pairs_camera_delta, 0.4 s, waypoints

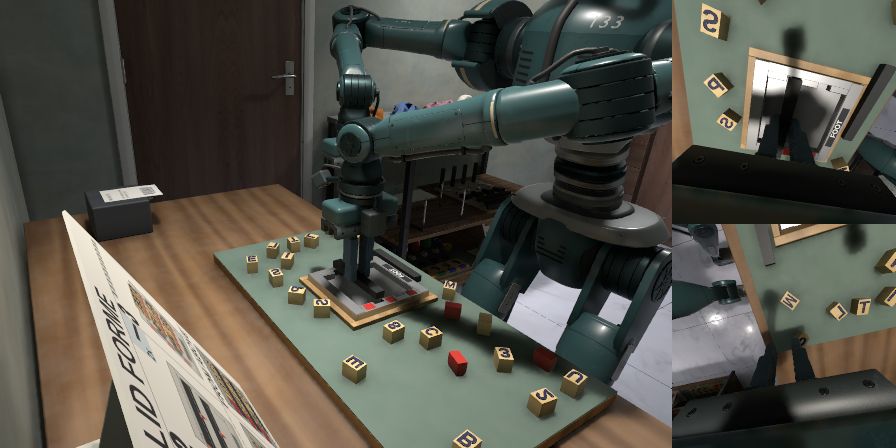R 28 -53 962, -4 92 39, -85 17 -50, 21. L 34 74 757, -3 93 38, 84 -18 51, 15. Base. Camera 423, 4 -92 -39

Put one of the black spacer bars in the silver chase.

R: position x=+0 y=+0 z=+0 rotation rx=-0.1 ry=-0.1 rz=+0.0 | L: position x=+0 y=+11 z=+4 grip=-7 | base forward=+0 left=+0 turn_left=+0.0
